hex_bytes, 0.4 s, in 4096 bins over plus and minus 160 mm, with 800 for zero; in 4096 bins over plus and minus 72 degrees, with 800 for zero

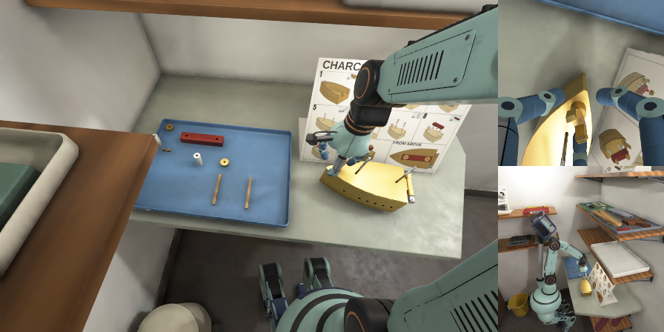R 225 489 304, 0 100 1, 40 -1 92, 52, tips 0 -29 146, 24 14 146, -40 21 146. Base. Head -7 59. Camera 597, 0 86 52, 100 0 0

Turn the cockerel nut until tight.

7B18277F280380264DB388008008008008008008FC7C0800800800800800800
